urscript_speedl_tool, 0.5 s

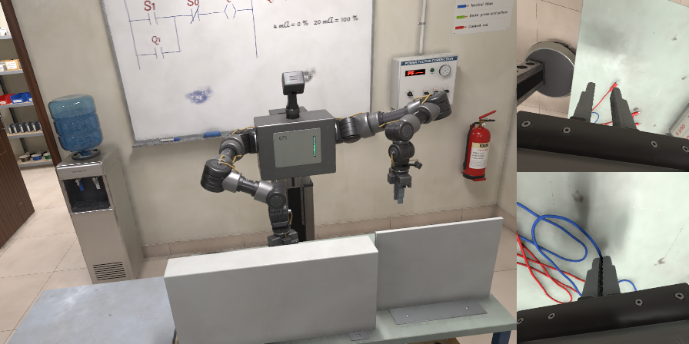R 28 908 1219, 7 98 -16, 92 0 40, 3. L 507 748 1372, 0 100 0, 9 0 -100, 24. Base. Camera 960, -4 39 92, 100 9 0

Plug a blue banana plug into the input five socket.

speedl(in_tool([0.123, -0.065, -0.026, -0.09, 0.01, -0.47]), a=5) # right
rq_move(254) # right
speedl(in_tool([0.000, 0.000, 0.000, 0.00, 0.00, 0.00]), a=5) # left
rq_move(198) # left
set_base([0.000, 0.000, 0.000])
